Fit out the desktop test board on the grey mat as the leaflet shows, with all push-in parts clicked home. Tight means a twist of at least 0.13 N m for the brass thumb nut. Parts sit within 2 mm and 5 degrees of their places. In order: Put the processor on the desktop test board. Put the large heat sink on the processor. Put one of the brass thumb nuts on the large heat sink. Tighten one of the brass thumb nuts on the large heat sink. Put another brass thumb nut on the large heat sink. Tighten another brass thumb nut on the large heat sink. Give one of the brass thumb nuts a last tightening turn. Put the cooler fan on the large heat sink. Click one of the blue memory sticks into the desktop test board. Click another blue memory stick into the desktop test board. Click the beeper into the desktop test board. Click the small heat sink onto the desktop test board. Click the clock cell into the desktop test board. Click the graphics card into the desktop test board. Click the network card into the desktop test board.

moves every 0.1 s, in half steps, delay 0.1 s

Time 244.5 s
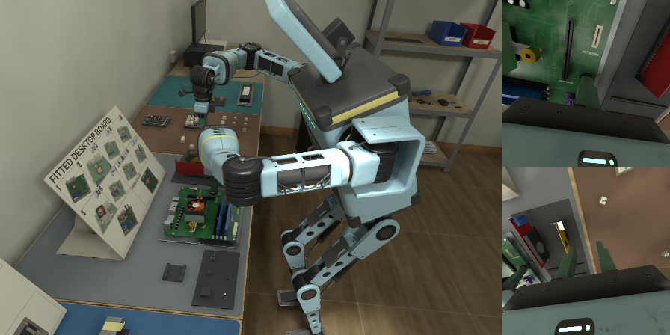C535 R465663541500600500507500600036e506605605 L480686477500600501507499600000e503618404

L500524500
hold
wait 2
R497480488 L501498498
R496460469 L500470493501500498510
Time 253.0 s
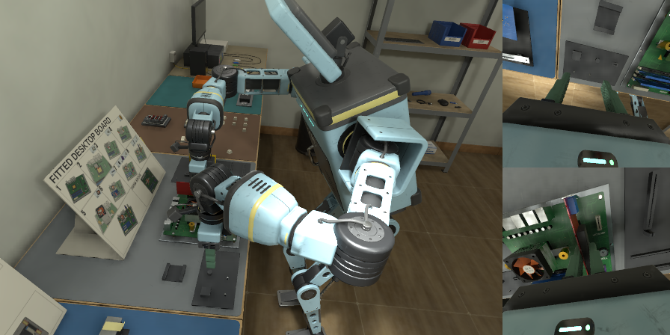C535 R469679470500600500507500600013e484612544 L487664386501600500507500600059e553607346

hold
hold
R502502501
hold
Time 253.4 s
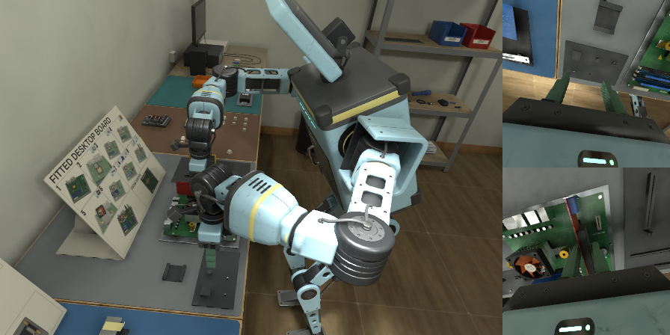C535 R469678470500600500507500600023e484611544 L487664386501600500507500600059e553607346

hold
R500476500
R500450503
R498424509
R499414522
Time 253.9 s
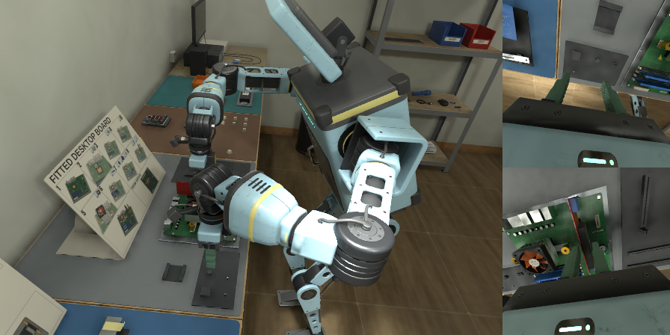C535 R469668470500600500508500600023e484606545 L487664386501600500507500600059e553607346

R495424549
R492446580
R491470597e512480590
R489488603e516492593
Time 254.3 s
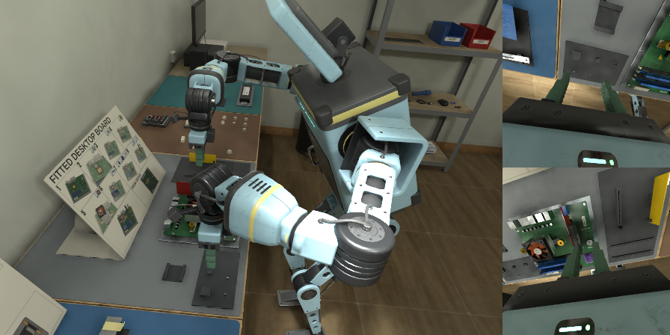C535 R468656483500600499507501600023e485599560 L487664386501600500507500600059e553607346

R490504605e522500595
R489514603
R490526601
R491538597
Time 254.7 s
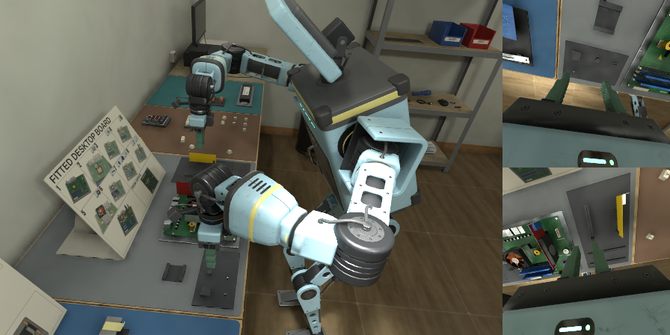C535 R465657505500600499507501600023e490601580 L487664386501600500507500600059e553607346

R490552588
R492564572
R496564548
R497552523
